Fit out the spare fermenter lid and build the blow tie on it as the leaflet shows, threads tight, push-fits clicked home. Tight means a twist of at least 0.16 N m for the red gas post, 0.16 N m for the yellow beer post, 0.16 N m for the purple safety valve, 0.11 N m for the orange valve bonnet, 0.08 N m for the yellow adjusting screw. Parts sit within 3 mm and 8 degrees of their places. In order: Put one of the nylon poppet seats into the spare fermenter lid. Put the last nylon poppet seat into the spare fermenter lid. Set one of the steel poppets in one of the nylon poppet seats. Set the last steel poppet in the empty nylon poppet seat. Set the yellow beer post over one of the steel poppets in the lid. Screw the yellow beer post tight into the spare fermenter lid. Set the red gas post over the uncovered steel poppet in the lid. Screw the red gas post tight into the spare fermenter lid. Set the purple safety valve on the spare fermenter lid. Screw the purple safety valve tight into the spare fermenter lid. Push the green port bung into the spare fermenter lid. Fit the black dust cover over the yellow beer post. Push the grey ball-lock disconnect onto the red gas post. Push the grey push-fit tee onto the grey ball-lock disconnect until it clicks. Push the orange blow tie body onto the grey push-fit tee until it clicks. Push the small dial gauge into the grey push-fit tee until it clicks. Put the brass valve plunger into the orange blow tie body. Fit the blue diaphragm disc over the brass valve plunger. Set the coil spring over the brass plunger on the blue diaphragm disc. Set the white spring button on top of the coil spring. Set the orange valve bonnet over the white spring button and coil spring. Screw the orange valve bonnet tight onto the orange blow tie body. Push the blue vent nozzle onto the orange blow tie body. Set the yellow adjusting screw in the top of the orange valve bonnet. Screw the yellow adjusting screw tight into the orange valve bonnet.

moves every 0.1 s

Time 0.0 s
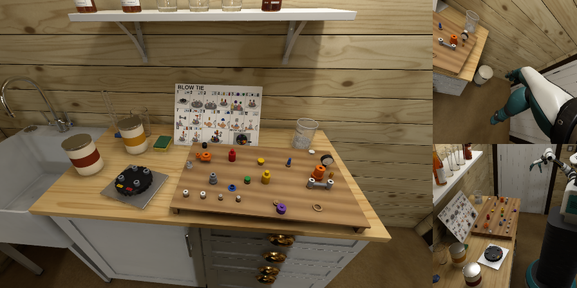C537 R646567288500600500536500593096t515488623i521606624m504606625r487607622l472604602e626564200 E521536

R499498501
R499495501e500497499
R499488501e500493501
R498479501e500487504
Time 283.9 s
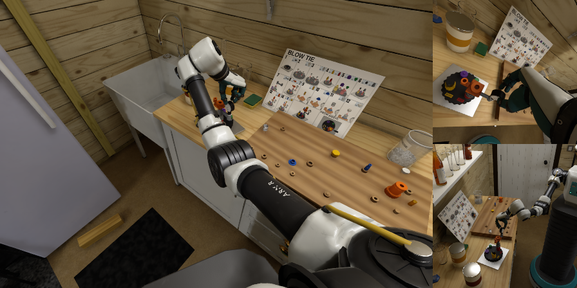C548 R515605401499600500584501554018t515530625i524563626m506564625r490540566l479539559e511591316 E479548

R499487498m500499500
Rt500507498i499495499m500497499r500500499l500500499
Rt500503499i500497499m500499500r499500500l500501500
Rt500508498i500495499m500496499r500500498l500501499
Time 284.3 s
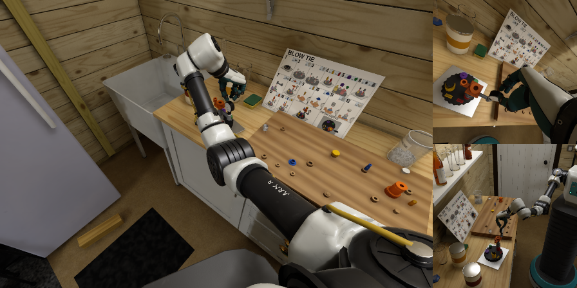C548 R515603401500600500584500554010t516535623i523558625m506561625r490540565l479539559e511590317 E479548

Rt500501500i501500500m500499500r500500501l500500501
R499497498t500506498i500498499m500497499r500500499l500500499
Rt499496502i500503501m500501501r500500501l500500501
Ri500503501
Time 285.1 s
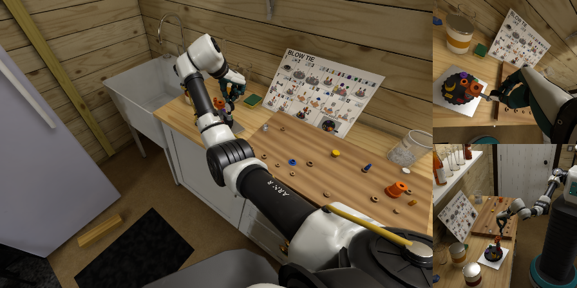C548 R515604401500600500584500554001t515539624i524555626m506556625r490540566l478539560e511590317 E479548

R500501499t500505500i500495500m500495500
R500501499t500501500i500498500m500499500
R500502498t501507497i499496498m500497498r500500499l500500499
R499504498t502515495i498493497m499494497r500500497l500500498
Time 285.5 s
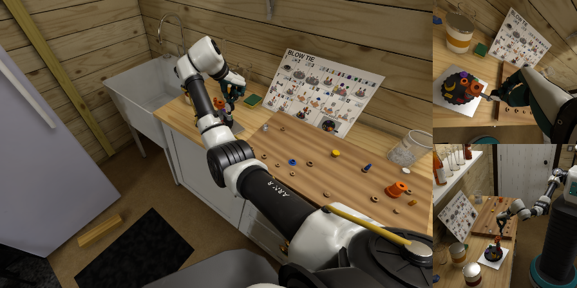C548 R515605401500600500584500554000t515543624i524551625m506553625r490540565l478539559e511591316 E479548

R499505499t503521491i497490496m499490495l501500497
R499509498t502514495i498493498m499494498r500500497
R500513499t502507498i499496499m500497499r500500497l501501498
R500517499t502506498i500497499m500498499l500500498
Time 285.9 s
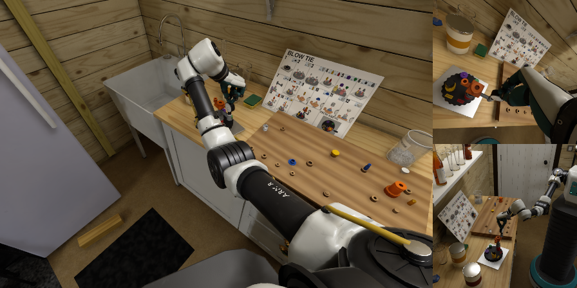C548 R516606402500600502584499554000t514543624i523550625m506551625r490540561l479540556e511592317 E479548

R499520499r500501499l500500499
R498521499
R498521499t501509497i499497499m500497499
R498514499t502511496r500501499
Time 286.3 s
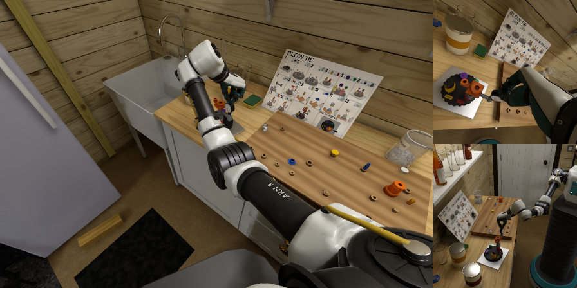C548 R516606402500600503584498553000t514543624i523549625m506551625r490541561l479540555e511592318 E479548

R498503500
R498492500t502513495i499496498m500496498l500501499
R499482499t502514495r500500499
R499478498t502512496
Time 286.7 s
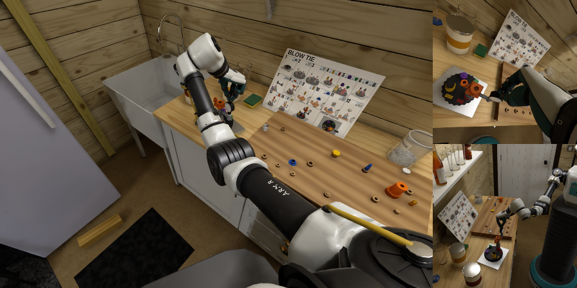C548 R515602401500600500584500554000t515545624i524551625m507551625r490541560l478541554e511590316 E479548

R499484496t502512495m499495497l500500499
Rt502513495i498493498m499494497r500500499
Rt502514494i498493497
Rt502515494i497492497m499494497r499501499l501500499
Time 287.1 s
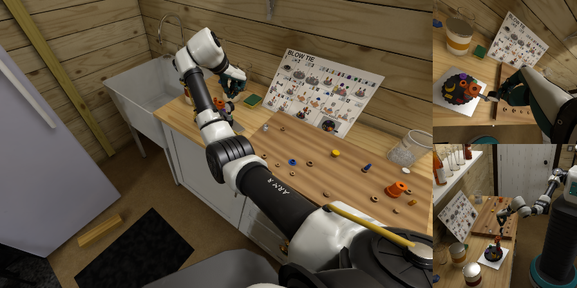C548 R515600401500600500584500554000t515545624i524550625m506551625r490541559l478541553e510589318 E479548

Rt502516493i497492496m499493496r499501499
Rt502513495i498493497m500494497r500501498l500501498
Rt501504499i500497499m501498500r500501497
Rt500501499i500499500m501500500r500501499
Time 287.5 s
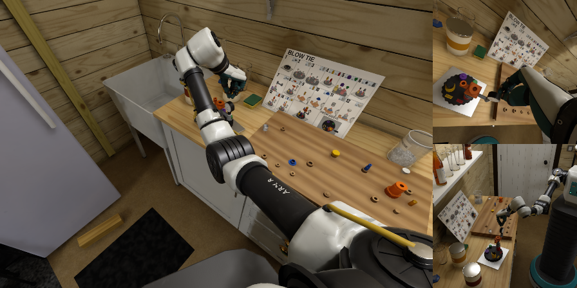C548 R515600401500600500584500554000t515544624i524551625m506552625r490543556l478542551e510588317 E479548

Rt500502499m499500500r500500501l501500501
Rr500499503l501499502 B500499495
Rl501499502 B501498486
Rr500499502l500499502 B502497475
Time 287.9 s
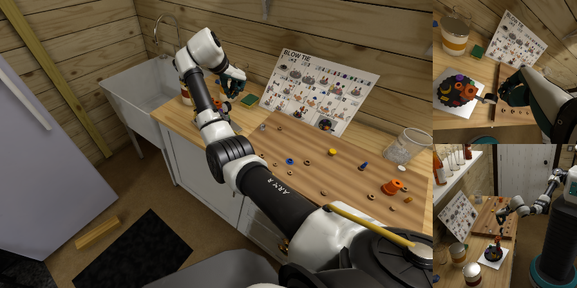C548 R515600401500600500584500554000t514544624i524551626m505552625r490542559l479541554e510588318 E479548

B502496465
Rm501499499 B502495456
B503494447
Rt501503499 B504492439
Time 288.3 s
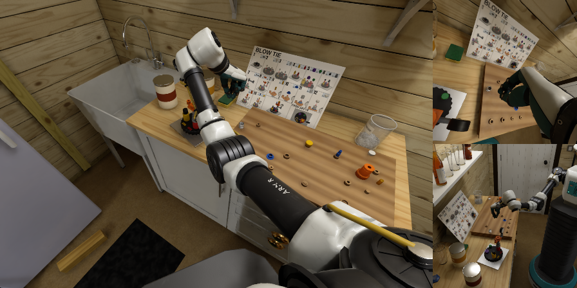C548 R516600401500600500584500554000t515544624i524551626m506552625r490541560l478540554e508588317 E479548

B504491432
B504491427
Rr500500501 B504491423
B505490421
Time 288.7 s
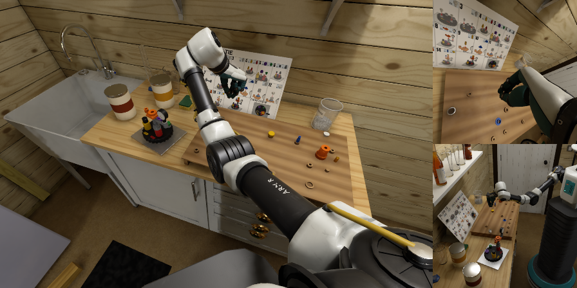C548 R515600401500600500584500554000t515544624i524551626m506552625r490541560l478540555e508588317 E479548

B505490418
B504490418
B504490419
Rt501504499i499497499m500498500 B505490420
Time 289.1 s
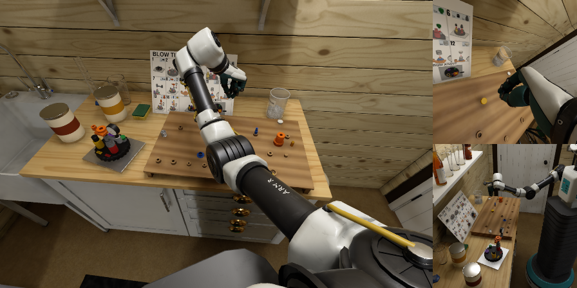C548 R515600401500600500584500554000t515544624i524551626m506552625r490541561l478540555e508588317 E479548

B504491424
B504491429
B504492436
R499497498500500500500t500503499i500498499 B503493443
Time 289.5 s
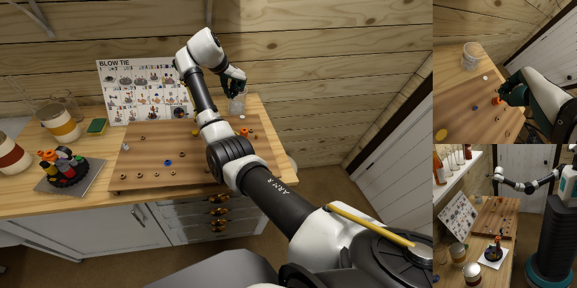C548 R515600400500600500584500554000t515543624i524551626m506552625r490541561l478540555e508588317 E479548

B503494451
B502495460
B502497470
B501498479
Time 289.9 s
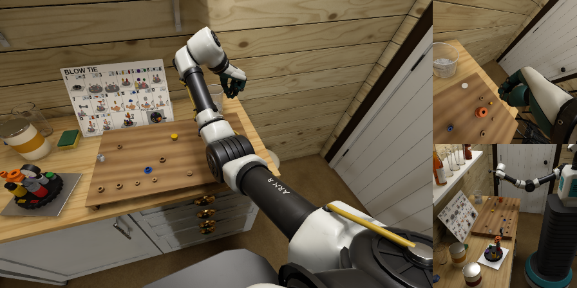C548 R515600400500600500584500554000t515543624i524551625m506552625r490541561l478540555e509588317 E479548

B501499489
hold
hold
R500502498500496500500
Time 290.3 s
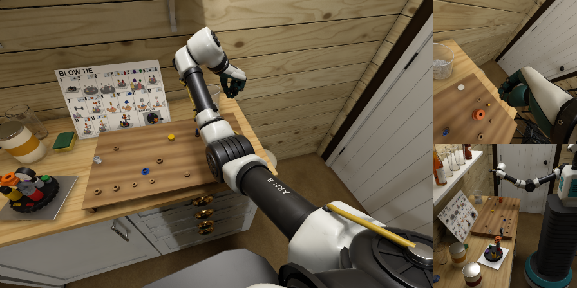C548 R515600401500600500584500554000t515543624i524551625m506552625r490541561l478540555e510588317 E479548

R501506497500491500500t500501499i499500500m500501499l501500501
R502510496500486500500t500493500i501507500m500507500r500500502l501499502
R502512495500483500500t500485500i501514501m500513500r500499505l500499504
R502515495500481500500t500485501i500514500m500512501l500499504
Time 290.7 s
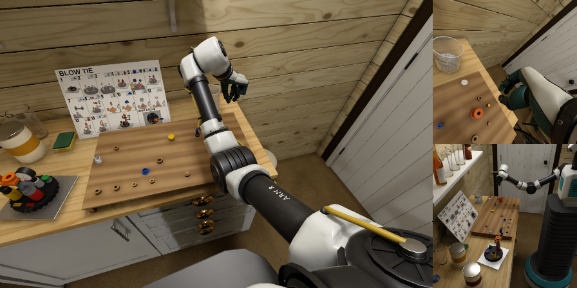C548 R516605400500600500571501570013t515534624i525561626m506562625r490541564l479539558e512595315 E479548

R501515495500481500500l500500502
R501515496501480500500m500503500l500500501
R502515496501480500500
R502515495500480500500
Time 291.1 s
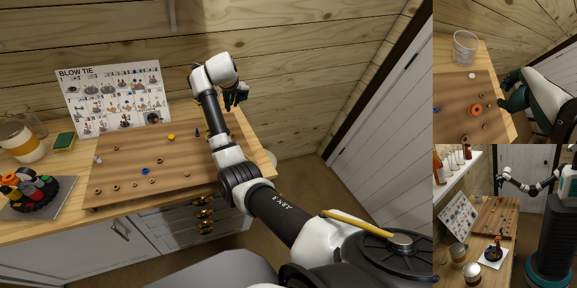C548 R517612398500600500548500588024t515527625i524567626m506566625r490540566l478539559e517604310 E479548

R502515495500481500500
R502515495500481500500
R502515496500481500500
R501515496500480500500
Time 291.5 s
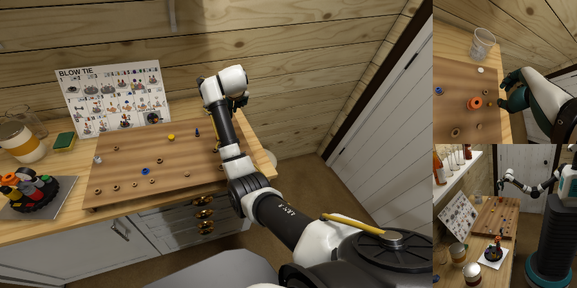C548 R518619397500600500522500598024t515527625i524567626m506566625r490540566l478539559e523610306 E479548

R502515495500480500500
R502515495500480500500
R502514495500481500500
R502514496501481501500
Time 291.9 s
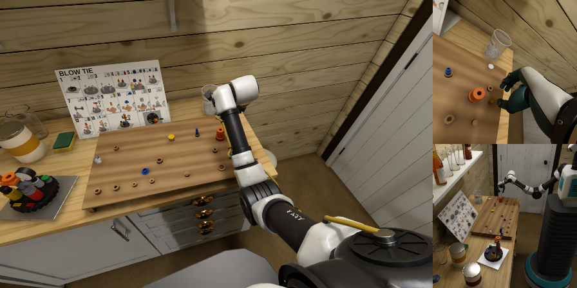C548 R519626396500600500494500600024t515527625i524567626m506566625r490540566l478539559e531615303 E479548

R502514496501481501500
R502515496500480500500
R501515495500480500500
R501515495500481500500
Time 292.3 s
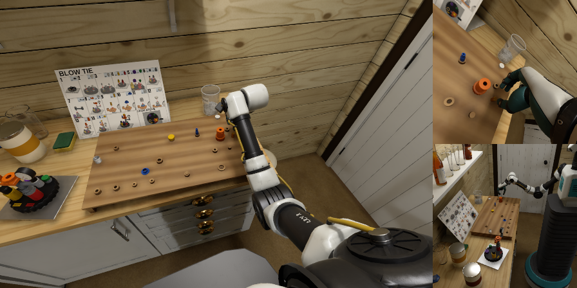C548 R520633394500600500466500594024t515527625i524567626m506566625r490540566l478539559e539617301 E479548

R502513496500482500500
R502511496500485500500
R501508497500489500500
R500503498500494500500
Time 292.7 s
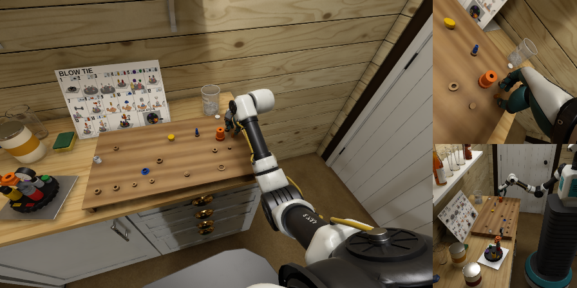C548 R520638394501600500449500586024t515527625i524567626m506566625r490540566l478539559e545618301 E479548

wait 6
R500498499
hold
hold
hold
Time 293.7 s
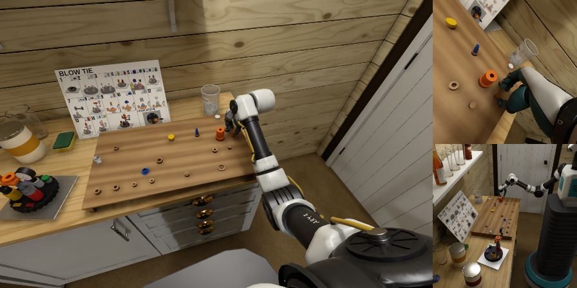C548 R520638394500600500448500585024t515527625i524567626m506566625r490540566l478539559e545618301 E479548

R500503498
R500508498
R499511498
R499509498t500507500i500494500m500495500
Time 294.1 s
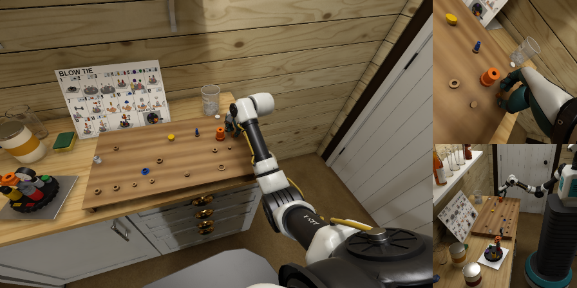C548 R520641394500600500448501585024t515527625i524566626m506566625r490540566l478539559e546618300 E479548

R499506499501500501500
R499503499t500507500i500494500m500495500
Rt500506500i500494500m500495500
Rt500505500i500494500m500495500
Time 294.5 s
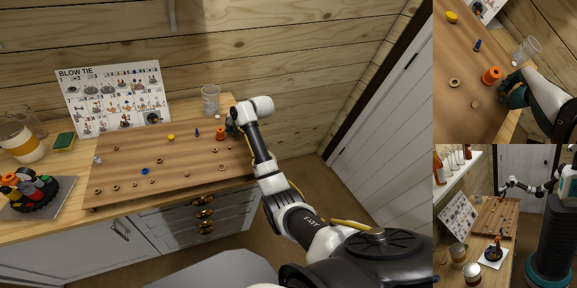C548 R520643394499600500448499585008t515536625i524558626m506559626r490540566l478539559e546619299 E479548

Rt500506500i500494500m500495500
Rt500501500i499499500m500494500
Rt501504499i499497499m500499499
Rt501509497i499495498m500498498r500500499l501500499
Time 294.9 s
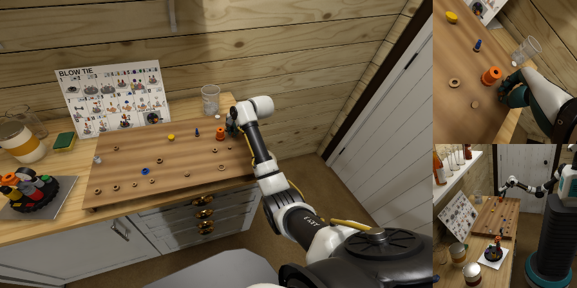C548 R520643394499600500448499585005t515537625i524556626m506557626r490540566l478539559e546619299 E479548

Rt501512496i499494498m500497498r500500497l501501497
R500497499t501510496
R500488499m499496498r500500497l501500497
R499477499m499495498r500500497l500500498
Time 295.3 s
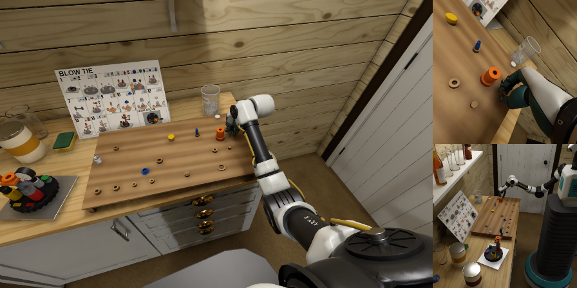C548 R520640394499600500448499585003t514538624i524556626m506557625r490540562l479539556e546619299 E479548

R499466498l500500498
R499461498m500495498r500500497l500500498
R500464499l500501498
R500473499t502510498i498494498r500501497l500501498
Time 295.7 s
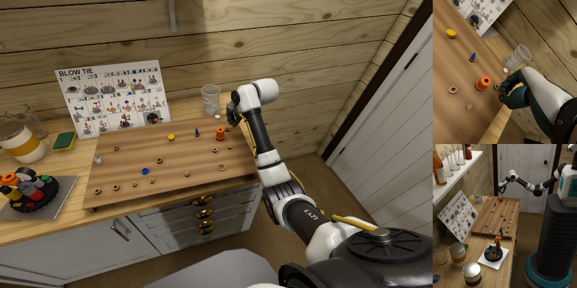C548 R521627394499600501448499585003t515538624i524556626m506557625r490540559l479540553e546615304 E479548

R500484499l500501498
hold
R499498498t501510497r499501499l500501499
Rt501510496
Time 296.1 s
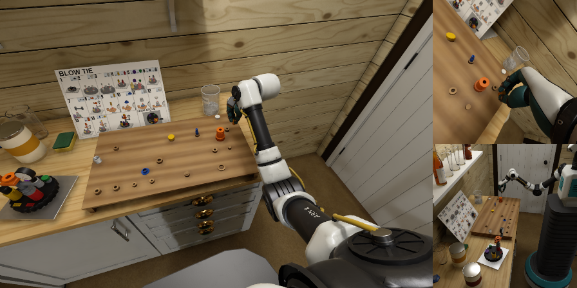C548 R521624394499600500448499585003t515539625i524556626m506557625r490542557l478541551e546614305 E479548

Rm500495497r500501499
Rr500501499
Rt501511496
B500503506
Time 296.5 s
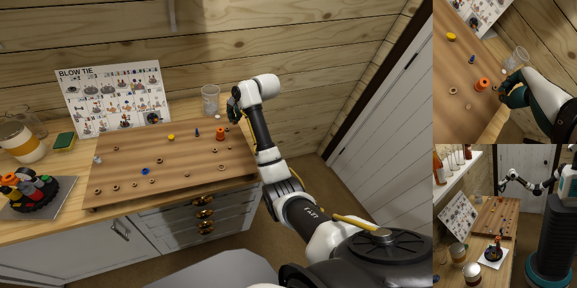C548 R520625393499600500448499585003t515539624i524556626m506557625r490543556l478542551e546614305 E479548

B500508518
B500513532
R496497498500500499500 B500519545
B499524556
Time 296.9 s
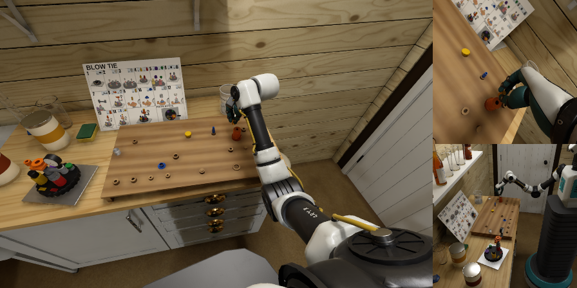C548 R519625393500600500448500585003t515539624i524556626m506557625r490543556l478542551e546614304 E479548

B499527564
B499530571
B499532575
B498532577
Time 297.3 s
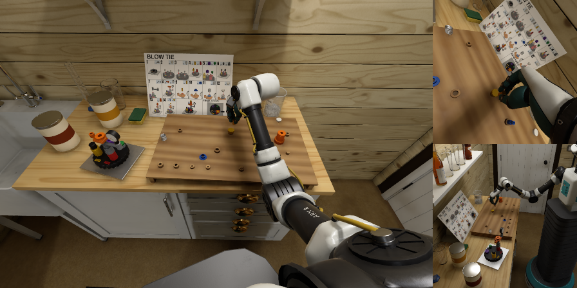C548 R520624393500600500448500585003t514539624i524556626m506557625r490543556l478542551e549614304 E479548

B498532578
B498530573
B499528567
B499525559
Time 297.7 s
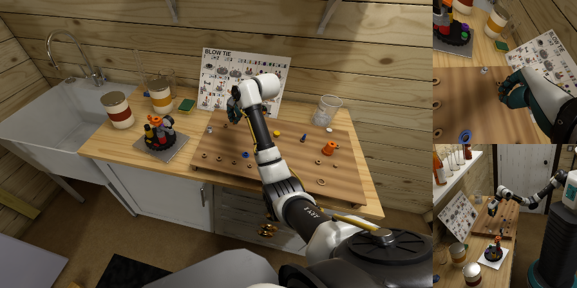C548 R521624393500600500448500585003t515539624i524556626m506557625r490543556l478542551e549614304 E479548

B499521549
B499515536
B500510524
B500504511
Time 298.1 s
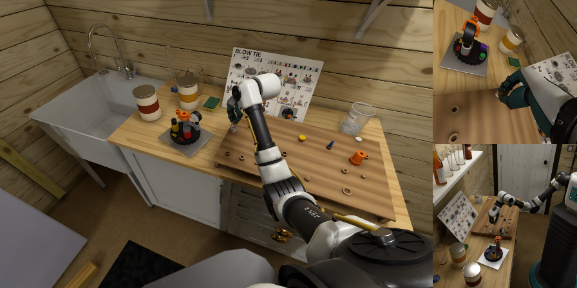C548 R521624394500600500448500585003t515539624i524556626m506557625r490543556l478542551e548614305 E479548

hold
hold
hold
hold
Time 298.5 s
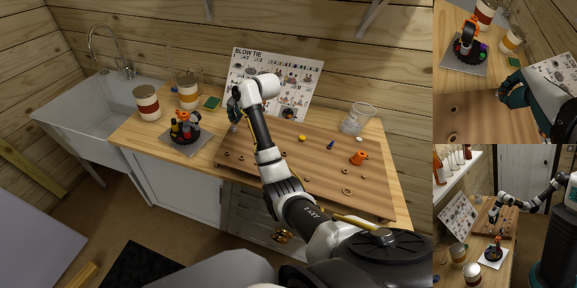C548 R521625393500600500448500585003t514539624i524556626m506557625r490543556l478542551e545614305 E479548

hold
R497487498
R496476499
R487467500
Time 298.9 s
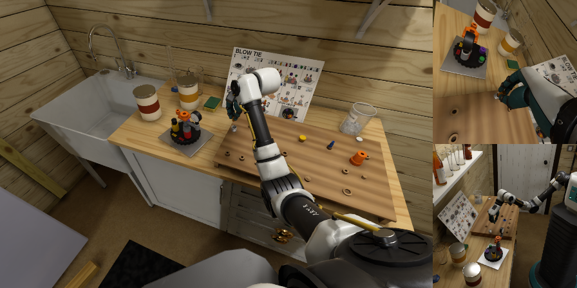C548 R519619394500600500448500585003t514539624i524556626m506557625r490543556l478542551e545613307 E479548

R478468500500498500500
R478476500500492500500
R482488500500486500500
R479492500500482500500
